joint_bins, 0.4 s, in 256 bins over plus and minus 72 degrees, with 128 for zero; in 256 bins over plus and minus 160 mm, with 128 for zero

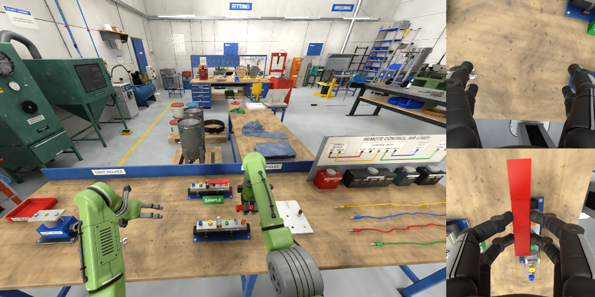R joints -7 0 82 35 69 -159 -102, 540 -140 154, 1 -1 -100, -100 2 -1, 19, tips 19 -16 146, 18 19 146, -18 20 146, -18 -15 146. L joints 22 -18 72 75 139 141 -152, 516 313 158, 38 -9 -92, 11 -98 14, 126, tips 18 74 147, 18 -74 147, -18 -74 147, -18 74 147. Torso joints 728. Base. Camera 123 -4 736, 84 -5 -54, -6 -100 0

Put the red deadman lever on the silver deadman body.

112 124 128 130 121 135 136 7 128 128 128 128 128 128 128 128 128 128 128 128 128 128 128 128 128 128 128 255 128 128 128 128 128 128 128 128 128 128 128 128 128 128 128 128
